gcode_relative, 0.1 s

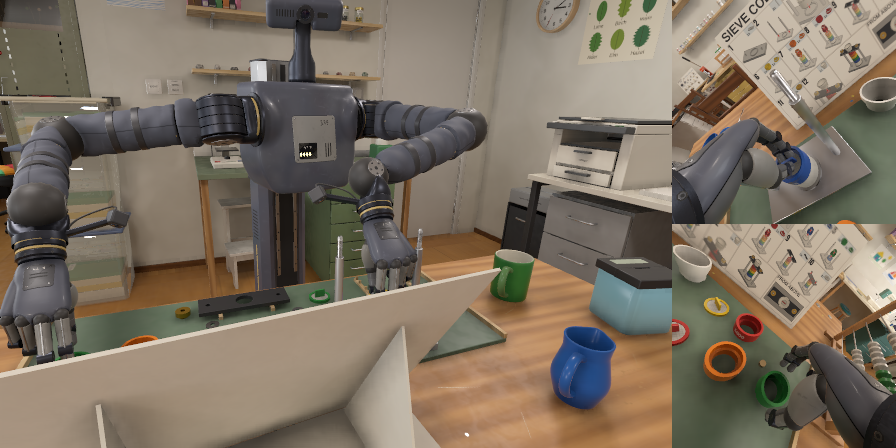R 381 -565 56, 0 0 -100, 99 -11 0, 65, tips 15 7 124, 24 87 125, 6 87 125, -10 41 66, -21 39 60. L 542 -122 91, 5 -4 -100, -96 26 -5, 0, tips 16 -39 124, 24 -54 125, 7 -55 125, -10 -42 57, -22 -42 52. Base. Camera 977 -500 411, -79 53 -31, 55 84 2

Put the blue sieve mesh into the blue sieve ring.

T1 G91 G1 X0.2 Y-0.1 Z-6.4 A0.0 B0.0 C0.0 S65.4
T2 G91 G1 X0.0 Y0.0 Z0.0 A0.0 B0.0 C0.0 S0.7
T2 M100 (thumb) 0.0 3.1 -0.1
T2 M100 (index) -0.1 -2.1 0.0
T2 M100 (middle) 0.1 -2.1 0.0
